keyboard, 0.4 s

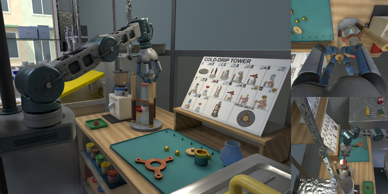R 24 151 1046, 15 98 9, 21 -12 97, 21, tips 0 -20 157, 20 0 157, 0 21 157, -20 0 157. Base. Camera 1192, 0 23 97, 100 0 0

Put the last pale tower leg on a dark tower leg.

> r11 z17 thumb 0 -10 2 index 11 0 2 middle 0 10 2 ring -11 0 1
